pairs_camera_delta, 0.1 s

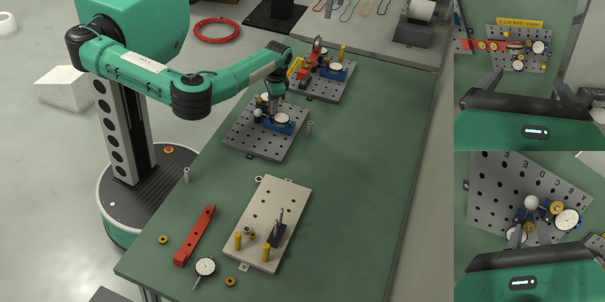R 154 -149 1481, 0 71 71, -16 -70 70, 32. L 394 -524 1594, 0 71 71, 53 -60 60, 110. Base. Camera 1028, 0 -71 -71

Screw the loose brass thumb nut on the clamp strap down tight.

R: position x=+0 y=+0 z=+0 rotation rx=+0.0 ry=-3.6 rz=-3.5 | L: position x=+0 y=+0 z=+0 | base forward=+0 left=+0 turn_left=+0.0
